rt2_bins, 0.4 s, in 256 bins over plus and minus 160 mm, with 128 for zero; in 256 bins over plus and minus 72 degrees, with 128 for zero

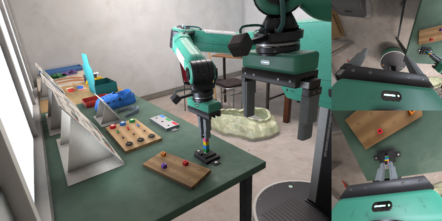R 559 -56 94, -1 0 -100, 10 -100 0, 13. L 609 258 264, 0 0 -100, 0 -100 0, 110. Camera 921 532 443, -34 -87 -35, -91 40 -11

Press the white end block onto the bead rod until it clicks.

0 128 128 130 128 128 128 180 128 128 128 128 128 128 0
